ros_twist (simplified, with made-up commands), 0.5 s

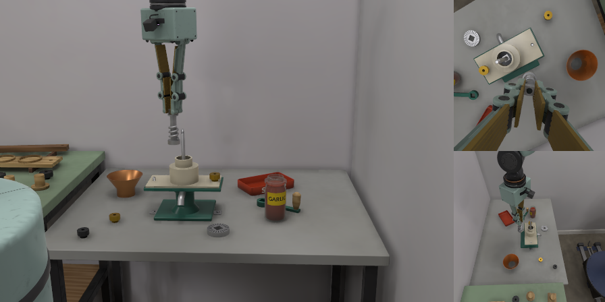R 516 -706 274, 0 0 -100, 99 16 0, 15. Base. Camera -550 45 512, 72 -64 -27, -66 -75 -1

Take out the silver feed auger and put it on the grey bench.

twist: {linear: {x: 0.049, y: -0.018, z: -0.094}, angular: {x: 0.00, y: -0.01, z: -0.69}}
gripper: {position: 0.000}
cmd_vel: {linear: {x: 0.000, y: 0.000}, angular: {z: 0.000}}
